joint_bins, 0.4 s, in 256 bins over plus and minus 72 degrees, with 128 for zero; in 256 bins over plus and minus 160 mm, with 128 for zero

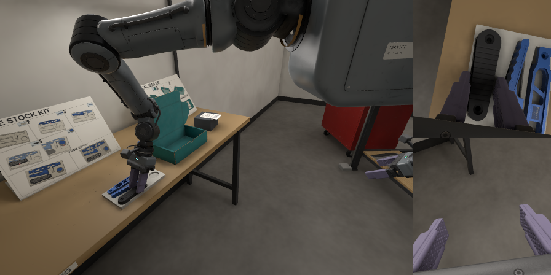R joints -44 -8 42 115 -67 -15 167, 210 -307 11, 65 35 -67, 57 -81 13, 94. L joints -22 87 -27 97 -66 -20 66, 128 620 28, -38 26 -89, 56 83 0, 32. Torso joints 493. Base. Camera -428 342 509, 89 2 -46, 0 -100 -4

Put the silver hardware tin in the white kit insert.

128 128 128 128 128 128 128 255 125 143 124 137 135 138 136 87 128 128 128 128
